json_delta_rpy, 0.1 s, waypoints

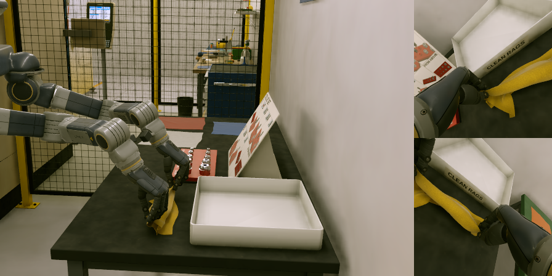R 577 -169 50, -10 0 -99, 99 1 -10, 0, tips 14 37 125, 22 50 126, 7 53 126, -13 47 122, -28 49 110. L 610 36 52, -10 0 -99, -99 -1 10, 0, tips 15 -42 125, 22 -53 127, 3 -51 125, -12 -47 122, -28 -49 109. Base. Camera 771 -1197 554, -5 96 -27, 100 6 2

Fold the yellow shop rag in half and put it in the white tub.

{"right": {"position": {"x": -7.1, "y": -0.7, "z": -5.1}, "rotation": {"roll": 0.2, "pitch": -0.4, "yaw": 0.2}, "thumb": {"thumb_x": 6.2, "thumb_y": 39.9, "thumb_z": -21.7}, "index": {"index_x": -4.1, "index_y": -23.1, "index_z": -11.8}, "middle": {"middle_x": -1.7, "middle_y": -12.3, "middle_z": -6.5}, "ring": {"ring_x": 0.0, "ring_y": 0.8, "ring_z": 0.0}, "little": {"little_x": 0.3, "little_y": 0.8, "little_z": 0.0}}, "left": {"position": {"x": -5.7, "y": 0.4, "z": -10.4}, "rotation": {"roll": 0.2, "pitch": -0.4, "yaw": 0.0}, "thumb": {"thumb_x": 5.5, "thumb_y": -40.8, "thumb_z": -23.6}, "index": {"index_x": -3.3, "index_y": 26.1, "index_z": -12.6}, "middle": {"middle_x": 1.8, "middle_y": 10.3, "middle_z": -5.5}, "ring": {"ring_x": 0.3, "ring_y": 0.5, "ring_z": -0.3}, "little": {"little_x": 0.2, "little_y": -0.8, "little_z": 0.5}}, "base": {"forward": -0.2, "left": 0.0, "turn_left": 0.0}}
